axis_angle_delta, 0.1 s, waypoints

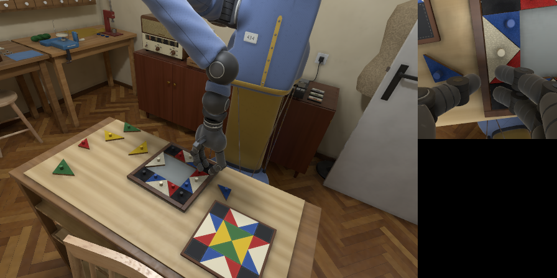R 711 -5 86, 0 0 -100, -31 -95 0, 16, tips 0 -20 176, 15 18 178, -15 19 178. Base. Camera 1279 176 663, -76 -25 -60, -38 92 9

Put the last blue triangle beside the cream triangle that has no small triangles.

position: 1.5 6.3 -1.3; rotation: 0.00 0.00 -1.00 12.0; gripper: 1.7; thumb: 0.0 -0.1 0.1; index: 0.0 -0.1 0.0; middle: 0.0 0.0 0.0
base: 0.0 0.1 0.0
